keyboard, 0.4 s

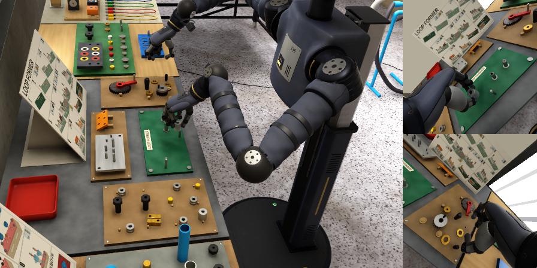R -102 778 1488, 0 100 0, -93 0 -36, 25, tips 16 19 107, 16 75 108, 6 44 74, -10 40 67, -21 39 59. L -14 802 1110, 0 100 0, 100 0 -6, 16, tips 15 -31 124, 24 -62 126, 7 -62 125, -10 -42 56, -22 -42 51. Base. Camera 890, 5 60 80, 100 -8 0

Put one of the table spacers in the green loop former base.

L> d8 f8 w36 i1 j1 x15
